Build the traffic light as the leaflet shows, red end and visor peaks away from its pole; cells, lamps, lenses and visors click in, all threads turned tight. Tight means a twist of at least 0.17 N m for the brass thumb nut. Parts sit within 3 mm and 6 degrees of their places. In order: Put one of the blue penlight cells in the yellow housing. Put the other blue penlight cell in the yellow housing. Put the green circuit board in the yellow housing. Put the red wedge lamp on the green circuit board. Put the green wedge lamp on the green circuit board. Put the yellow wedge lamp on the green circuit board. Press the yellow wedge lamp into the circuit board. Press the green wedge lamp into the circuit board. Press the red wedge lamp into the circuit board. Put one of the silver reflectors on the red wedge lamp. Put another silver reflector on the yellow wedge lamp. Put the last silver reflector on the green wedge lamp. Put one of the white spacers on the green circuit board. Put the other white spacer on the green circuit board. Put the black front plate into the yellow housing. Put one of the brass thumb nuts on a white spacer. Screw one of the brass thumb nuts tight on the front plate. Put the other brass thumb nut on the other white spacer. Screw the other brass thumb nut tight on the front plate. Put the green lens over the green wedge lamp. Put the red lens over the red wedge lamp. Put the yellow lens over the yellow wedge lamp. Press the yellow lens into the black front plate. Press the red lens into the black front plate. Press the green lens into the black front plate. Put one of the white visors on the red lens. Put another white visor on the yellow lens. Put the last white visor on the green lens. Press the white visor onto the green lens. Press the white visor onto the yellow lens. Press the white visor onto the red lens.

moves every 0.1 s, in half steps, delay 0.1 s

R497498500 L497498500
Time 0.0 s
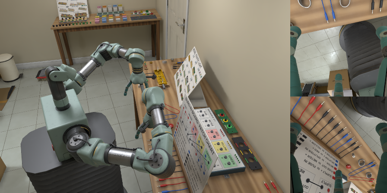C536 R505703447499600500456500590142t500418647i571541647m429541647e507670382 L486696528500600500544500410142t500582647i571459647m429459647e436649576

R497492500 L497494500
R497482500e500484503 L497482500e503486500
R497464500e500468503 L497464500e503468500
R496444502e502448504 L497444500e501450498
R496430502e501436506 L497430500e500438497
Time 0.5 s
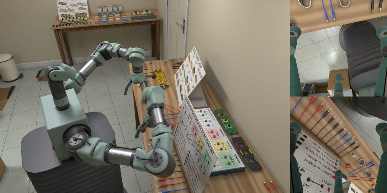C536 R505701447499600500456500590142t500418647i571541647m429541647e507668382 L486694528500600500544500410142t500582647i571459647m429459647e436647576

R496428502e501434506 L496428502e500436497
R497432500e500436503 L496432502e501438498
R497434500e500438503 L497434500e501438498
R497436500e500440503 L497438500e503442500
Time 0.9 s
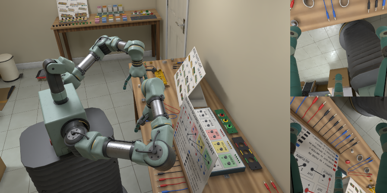C536 R505691447499600500456500590142t500418647i571541647m429541647e507658382 L486684528500600500544500410142t500582647i571459647m429459647e436637576

R497438500e500442503 L497438500e503442500
R497440500e502442504 L497440500e503444500
R497448500e503448502 L497448500e503448502
R497460500e503460502 L497462500e505462504
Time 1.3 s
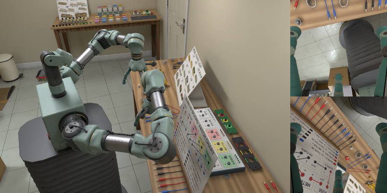C536 R505681447499600500456500590142t500418647i571541647m429541647e507649382 L486675528500600500544500410142t500582647i571459647m429459647e436628576

hold
hold
hold
hold
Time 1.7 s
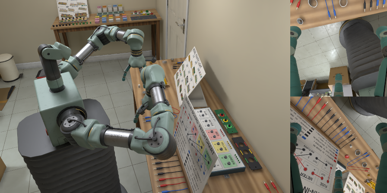C536 R505677447499600500456500590142t500418647i571541647m429541647e507644382 L486670528500600500544500410142t500582647i571459647m429459647e437623576

R496496502 L494494501t500496500i496502500m504502500
Lt500488500i489506500m511506500
L494494501t500488500i490506500m510506500
Lt500490500i491506500m509506500
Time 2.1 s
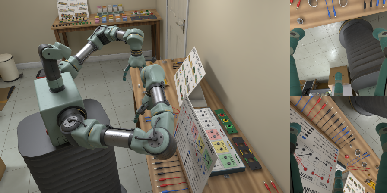C536 R505677447499600500456500590142t500418647i571541647m429541647e507644382 L486670528500600500544500410130t500574647i563463647m437463647e436623576

L497496500t500494500i491506500m509506500
Lt500495500i490505500m510505500
Lt500495500i490505500m510505500
Lt500494500i490505500m510505500
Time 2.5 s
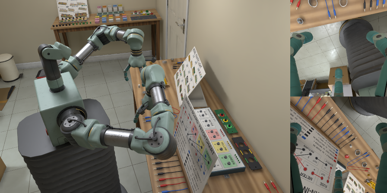C536 R505677447499600500456500590142t500418647i571541647m429541647e507644382 L486670528500600500544500410107t500564647i552470647m448470647e436623576

Lt500492500i490506500m510506500
Lt500492500i490506500m510506500
L496496502t500491500i490506500m510506500
L493494502t500492500i490506500m510506500
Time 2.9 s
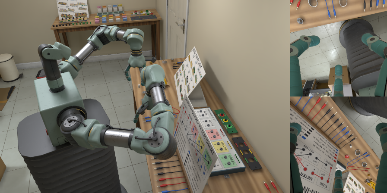C536 R505677447499600500456500590142t500418647i571541647m429541647e507644382 L486670528500600500544500410083t500555647i540477647m460477647e436623576

Lt500492500i489506500m511506500
Lt500489500i489506500m511506500
Lt500488500i491506500m509506500
Lt500488500i495503500m505503500
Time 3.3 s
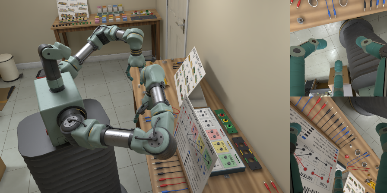C536 R505677447499600500456500590142t500418647i571541647m429541647e507644382 L486670528500600500544500410055t500543647i528484647m472484647e436623576

Lt500487500i497502500m503502500
Lt500496499i494503498m506503498
Lt500486495i481511491m519511491
Lt500496499i496502499m504502499 B500502498
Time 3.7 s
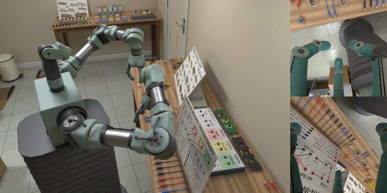C536 R505677447499600500456500590142t500418647i571541647m429541647e507644382 L486670528500600500544500410037t500531646i521488646m479488646e436623576

Lt500489497i491505496m509505496 B501508492
Lt500502502i510494504m490494504 B502518481
Lt500503502 B504530470
B505540460
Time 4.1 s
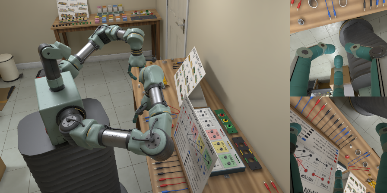C536 R503677446499600500459499591142t500418647i571541647m429541647e505644383 L487669528500600501541501409025t500523645i517490644m483490644e437623579

B507549451
B509557443
L498498499 B510564436
B511568431
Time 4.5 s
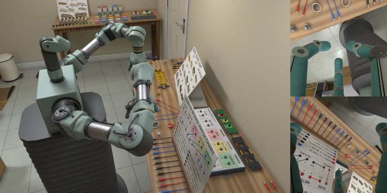C536 R493677452500600500473500596142t500418647i571541647m429541647e488644388 L488669535500600500528500404036t500527647i523487646m477487646e446623590

B512571428
B513572427
B512572426
B512571428
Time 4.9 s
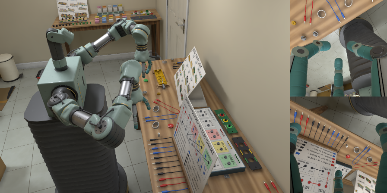C536 R482677460500600500493500600142t500418647i571541647m429541647e464644397 L494670543500600500508500400036t500527647i523487646m477487646e463623604

B511568432
B510562437
B509555444
B507547452
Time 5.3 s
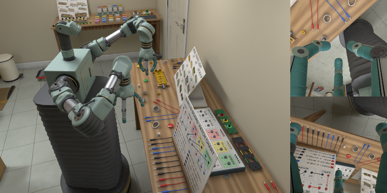C536 R473677470499600500511500599142t500418647i571541647m429541647e442644412 L500670549500600500489500401036t500527647i523487646m477487646e482623615

B505539461
B504529470
B502518481
B501508492
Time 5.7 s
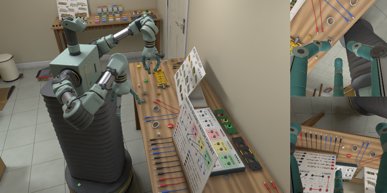C536 R468677476499600500522500598142t500418647i571541647m429541647e431644422 L504670552500600500479500402036t500527647i523487646m477487646e494623619

B497506494
B493512486
B488523474
B484534464
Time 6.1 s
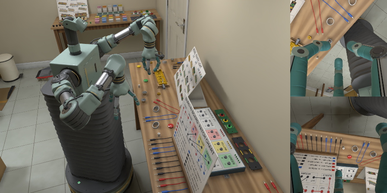C536 R465677475499600501525499597142t500418647i571541647m429541647e427644425 L503670550500600501476501403036t500527647i523487646m477487646e496623620

B480543455
B477550447
B475556440
B473562434
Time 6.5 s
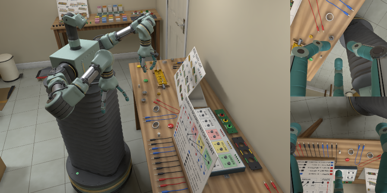C536 R450676488500600500537500593142t500418647i571541647m429541647e408644439 L497669557500600500463500407036t500527647i523487646m477487646e499623626

B472565430
B471567428
B471568427
B471567428
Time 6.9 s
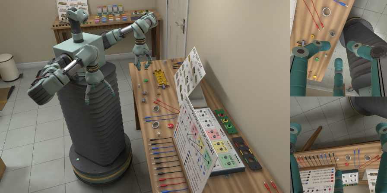C536 R430677505500600501554500584142t500418647i571541647m429541647e380644466 L490670563500600501446501416036t500527647i523487646m477487646e505623631

B472565431
B473560436
B476555441
B479548448
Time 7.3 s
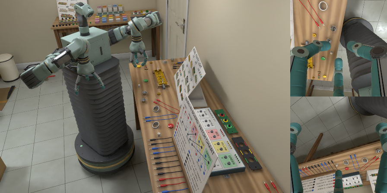C536 R415677527500600500569500572142t500418647i571541647m429541647e358644498 L485670573500600500431500428036t500527647i523487646m477487646e512623635

B482540456
B485531466
B489522476
B494512487
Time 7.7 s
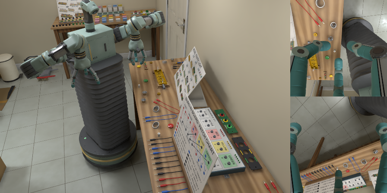C536 R409677541500600500577500564142t500418647i571541647m429541647e347644521 L483670578500600500423500436036t500527647i523487646m477487646e517623637

hold
hold
hold
hold
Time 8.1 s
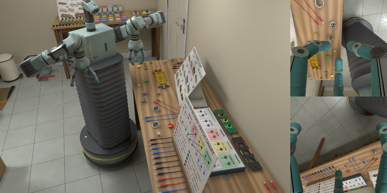C536 R407677542500600501578500562142t500418647i571541647m429541647e345644525 L483670578500600500422500437036t500527647i523487646m477487646e518623638

hold
hold
hold
hold
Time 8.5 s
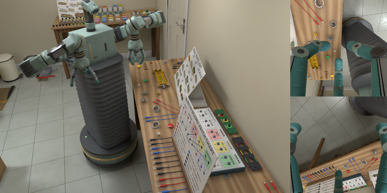C536 R407677542500600500578500563142t500418647i571541647m429541647e345644525 L482669579500600500422500437036t500527647i523487646m477487646e518623638

hold
hold
hold
hold
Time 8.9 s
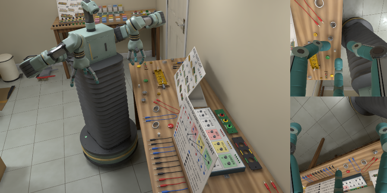C536 R407677542500600501578500562142t500418647i571541647m429541647e345644525 L482670578500600500422500437036t500527647i523487646m477487646e518623638

L511506521500486500500
L525514540500472500500
L544528567500448500500
L559540591500432500500
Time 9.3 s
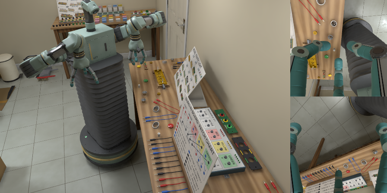C536 R407677542500600501578500562142t500418647i571541647m429541647e345644525 L484671581500600500427501432036t500527647i523487646m477487646e520623639

L571548608500418500500
L577552617500410500500
L577554620500406500500
L577554620500406500500
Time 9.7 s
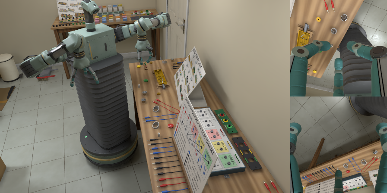C536 R407677542500600501578500562142t500418647i571541647m429541647e345644525 L495678596500600500461500408037t500527647i523487646m477487646e529630653

L577554620500406500500
L578554621500406500500
L578554621501404498500
L577556623501404498500
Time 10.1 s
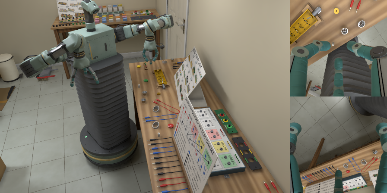C536 R407677542500600501578500562142t500418647i571541647m429541647e345644525 L507687614500600500509500400037t500527647i523487646m477487646e536639674

L576554621501404498500
L577554620500406500500
L577554620500406500500
L577554620500406500500
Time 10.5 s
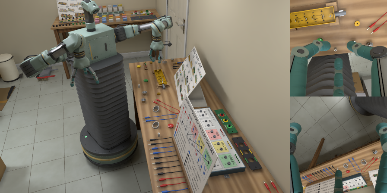C536 R407677542500600501578500562142t500418647i571541647m429541647e345644525 L519695632500600500556500417037t500527647i523487646m477487646e537648696

L577554620501406498500
L577554620501406498500
L577554620501406498500
L577554620500406500500
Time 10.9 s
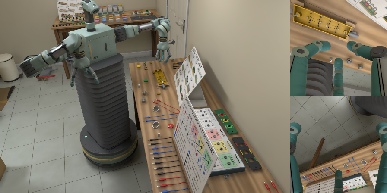C536 R408677542500600501578500562142t500418647i571541647m429541647e345644525 L531704650500600500589500454037t500527647i523487646m477487646e532656717

L577554620500406500500
L577554620500406500500
L577554620503406500500
L577554620503406500500
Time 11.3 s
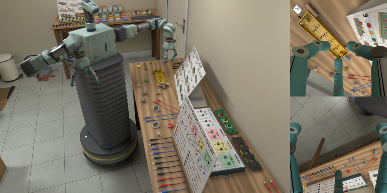C536 R408677542500600501578500562142t500418647i571541647m429541647e345644525 L543712668499600499600501502037t500527647i523487646m477487646e523661734

L577552620501406498500
L577552620501406498500e459512544
Re503500500 L575552619501406498500e466514537
L575554619501406498500e472518526
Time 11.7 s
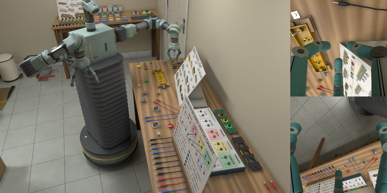C536 R408677542500600501578500562142t500418647i571541647m429541647e345644525 L555721686499600500587501549037t500527647i523487646m477487646e515662743

L575552619501406498500
L577554620501406498500
L575554619501406498500
L575554619501406498500
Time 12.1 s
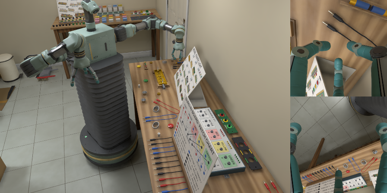C536 R408677542500600500578500562142t500418647i571541647m429541647e345644525 L567730704499600500553500585037t500527647i523487646m477487646e512664747

L574552617501408498500
L570548612501412498500
L562540596500424497500
L548530575500440497500
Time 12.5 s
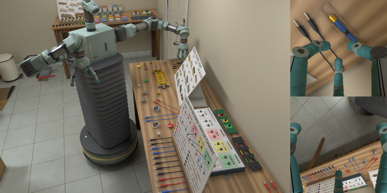C536 R408677542500600500578500562142t500418647i571541647m429541647e345644525 L578738721499600500508500600037t500527647i523487646m477487646e513665745

L531518549501462498500
L513506525501480498500
L504500511
hold
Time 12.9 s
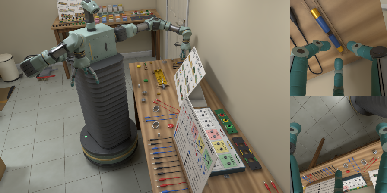C536 R408677542500600501578500562142t500418647i571541647m429541647e345644525 L583742729499600500487500599037t500527647i523487646m477487646e516665742

hold
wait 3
L497496498
L495496496
hold
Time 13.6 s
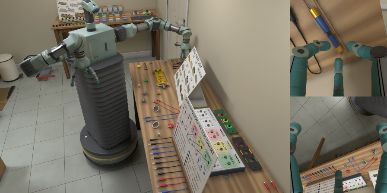C536 R408677542500600500578500562142t500418647i571541647m429541647e345644525 L583742729500600500486500599037t500527647i523487646m477487646e516665742

hold
L496496499
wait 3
L496512492500498500500
L497528485
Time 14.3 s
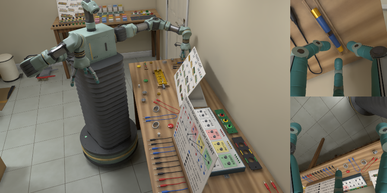C536 R408677542500600501578500562142t500418647i571541647m429541647e345644525 L583742728500600500486500599037t500527647i523487646m477487646e516665742

L496542482
L497546488
L496534495
hold
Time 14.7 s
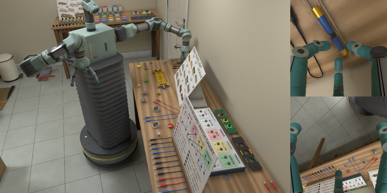C536 R408677542500600501578500562142t500418647i571541647m429541647e345644525 L583747726499600500486500599037t500527647i523487646m477487646e518665740

L497506500
hold
hold
hold
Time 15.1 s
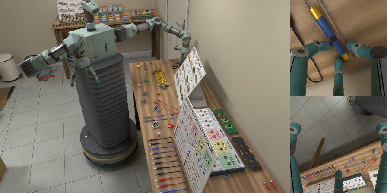C536 R408677542500600500578500562142t500418647i571541647m429541647e345644525 L583750726500600500486500599037t500527647i523487646m477487646e518665739

Lt500496500i497502500m503502500
Lt500495500i496502500m504502500
Lt500495500i496502500m504502500
Lt500495500i496502500m504502500
Lt500495500i496502500m504502500
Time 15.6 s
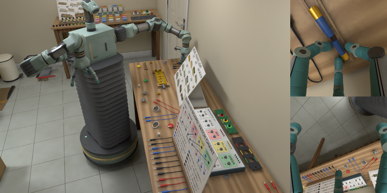C536 R408677542500600501578500562142t500418647i571541647m429541647e345644525 L583750726500600500486500599029t500522647i519488646m481488646e518665739

Lt500495500i496502500m504502500
Lt500495500i496503500m504503500
Lt500500499i496503500m504503500
Li500501500m504504500
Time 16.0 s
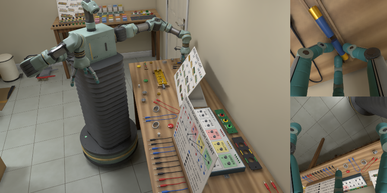C536 R408677542500600501578500562142t500418647i571541647m429541647e345644525 L583750726500600500486500599020t500518647i516490647m484490647e518665739

Lt500500499m505504499
Lm505504499
Lt500500501m506504499
Lt500496499i494503498m506504497
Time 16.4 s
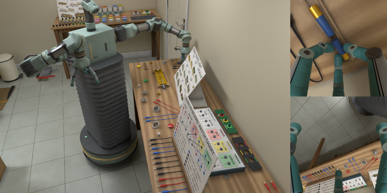C536 R408677542500600501578500562142t500418647i571541647m429541647e345644525 L583750726500600500486500599019t500519647i515491647m487492647e518665739

Lt500489495i487508493m512508492
Lt500484492i481511489m518512487
Lt500484492i484511489m516513488
Li487510491m514512490
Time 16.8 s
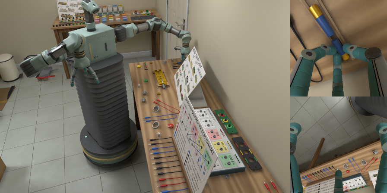C536 R408677542500600501578500562142t500418647i571541647m429541647e345644525 L583750726500600500486500599008t500517646i507493644m495493644e518665739

hold
L497492500
L497476500
L497456500
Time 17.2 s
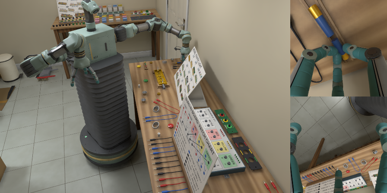C536 R408677542500600500578500562142t500418647i571541647m429541647e345644525 L583750726500600500486500599006t500517646i507494643m495494644e518665739

L497440500e485504513
L497436500
L497450500
hold
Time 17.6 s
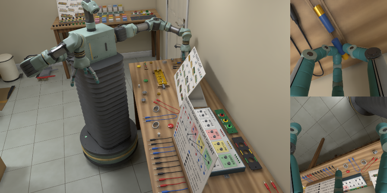C536 R408677542500600501578500562142t500418647i571541647m429541647e345644525 L583743726500600500486500599006t500517646i507494643m495494644e516665741

hold
hold
hold
hold
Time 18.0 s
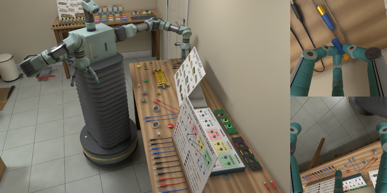C536 R408677542500600501578500562142t500418647i571541647m429541647e345644525 L583740726500600500486500599006t500517646i507494643m495494644e516666742

R497494500 L497492500
R497482500e503484500 L497480500e501484498
R497464500e503466500 L497462500e501468498
R497444500e503448500 L497442500e500450500
R497432500e503436500 L496430499e500440500
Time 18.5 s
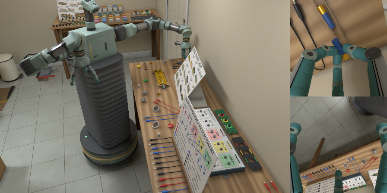C536 R408674542500600501578500562142t500418647i571541647m429541647e345643525 L583737726500600500486500599006t500517646i507494643m495494644e516664742

R494428501e503432500 L496426499e500436500
R494428501e503432500 L496426499e501434498
R496430499e503434500 L497428500e502432497
R497436500e503438500 L497434500e502434497
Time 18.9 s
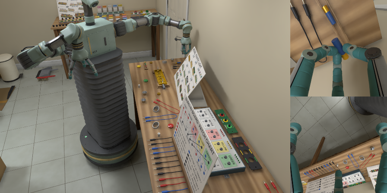C536 R408663542500600500578500563142t500418647i571541647m429541647e345633525 L583726726500600500486500599006t500517646i507494643m495494644e515655743

R497446500e503446500 L497444500e502438497
R497464500e501460498 L497460500e504448495
hold
hold
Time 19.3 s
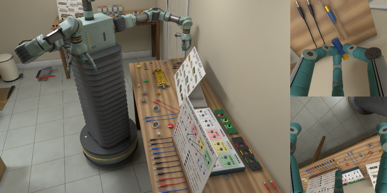C536 R408655542500600500578500562142t500418647i571541647m429541647e345624525 L583719726500600500486500599006t500517646i507494643m495494644e516646742

hold
hold
hold
L492478491498504499500
R496496502 L482462481498510499500
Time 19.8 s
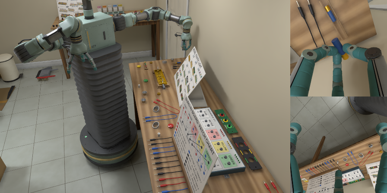C536 R408655542500600501578500562142t500418647i571541647m429541647e345623525 L583718726500600500486500599006t500517646i507494643m495494644e516644742

L459460451498528499500
L435470424500546500500
L416482400500562500500e476506522
L405490387500570500500
